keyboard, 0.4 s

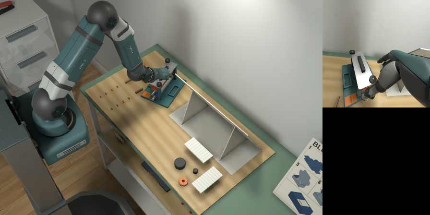R -41 1296 1194, -10 90 42, 97 0 24, 71, tips 15 -12 123, 16 105 124, 6 43 74. Base. Camera 1467, -2 78 62, 100 2 0

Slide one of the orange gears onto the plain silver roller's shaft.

> a6 w11 k2 q4 l2 x28 thumb 0 19 1 index -1 -18 1
